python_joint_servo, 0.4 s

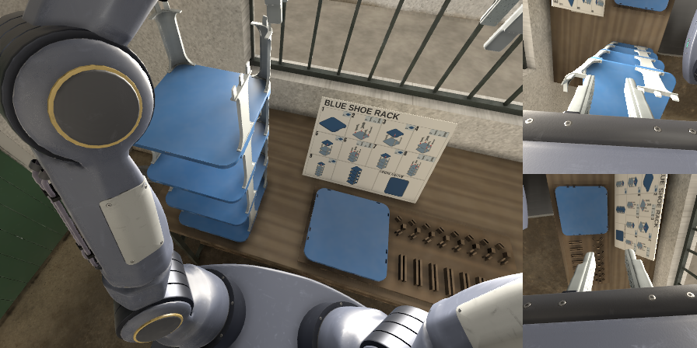R joints -43 19 -33 44 -10 113 -84, 440 -210 662, 17 5 -98, 99 -1 17, 38. L joints -48 28 -22 38 -10 115 -68, 442 80 664, 17 -5 -98, -99 1 -17, 39. Torso joints 573. Base. Camera 42 13 834, 53 12 -84, 22 -98 0
right.servo_j([-0.757, 0.323, -0.580, 0.774, -0.169, 1.975, -1.462])
right.gripper.move(0.038)
left.servo_j([-0.843, 0.486, -0.386, 0.666, -0.180, 2.001, -1.192])
left.gripper.move(0.039)
torso.move(0.573)
base.move(0.000, 0.000, 0.000)

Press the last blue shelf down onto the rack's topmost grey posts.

right.servo_j([-0.763, 0.327, -0.578, 0.773, -0.170, 1.976, -1.457])
left.servo_j([-0.840, 0.479, -0.387, 0.673, -0.180, 1.999, -1.196])
base.move(0.002, -0.031, -0.081)
